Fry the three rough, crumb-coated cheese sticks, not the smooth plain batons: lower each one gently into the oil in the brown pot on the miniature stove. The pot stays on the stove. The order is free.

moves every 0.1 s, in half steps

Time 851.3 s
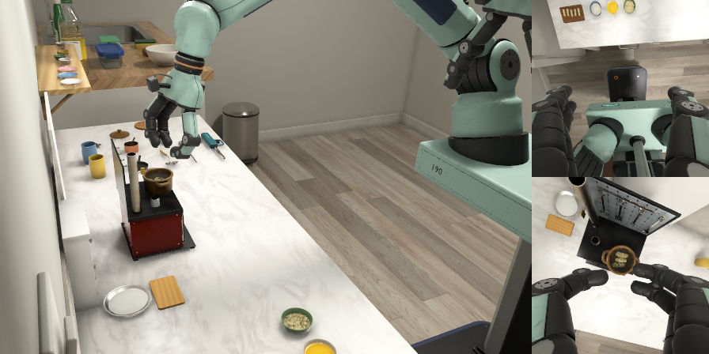C527 R453602484474596488435491576035t500470658i515527660m485527660e549500506 L589548422500600500459500591153t500592677i515409678m485409678e671465391

R567458531
R561466529
R550476523
R538484516
R521492509
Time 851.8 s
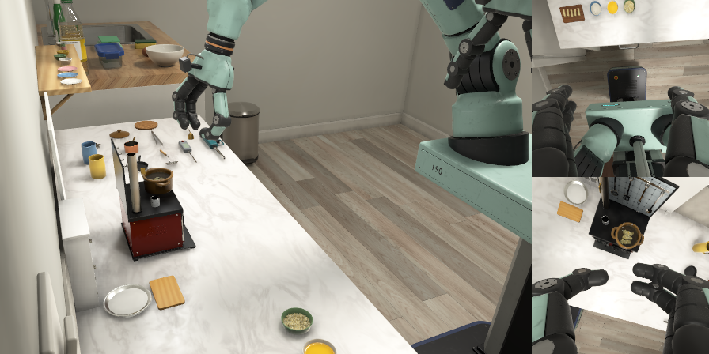C527 R467595490474596488435492576035t500470658i515527660m485527660e561487513 L589548422500600500459500591153t500592677i515409678m485409678e671465391

hold
hold
hold
hold
hold
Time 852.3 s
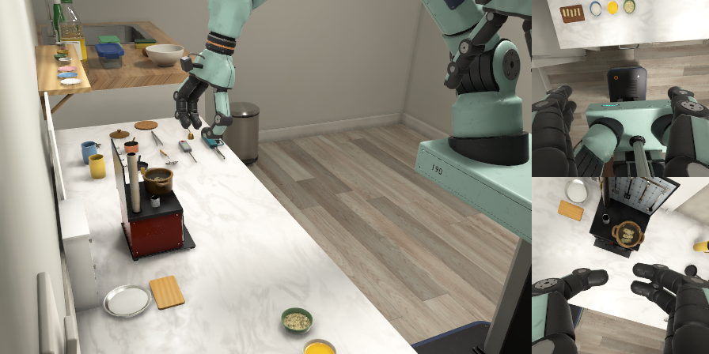C527 R467595490474596488435492576035t500470658i515527660m485527660e562486513 L589548422500600500459500591153t500592677i515409678m485409678e671465391

hold
hold
hold
hold
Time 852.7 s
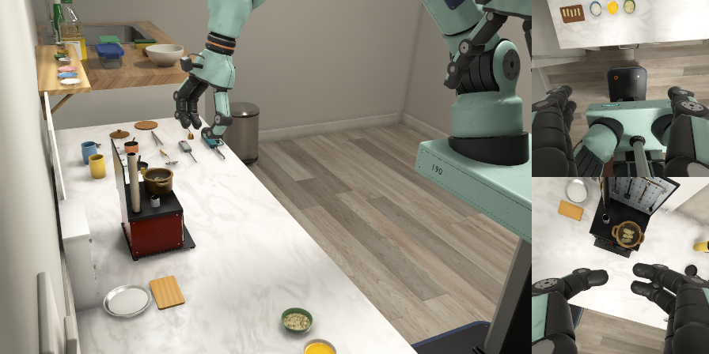C527 R467595490474596488435492576035t500470658i515527660m485527660e562486513 L589548422500600500459500591153t500592677i515409678m485409678e671465391

hold
hold
hold
hold
hold
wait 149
done
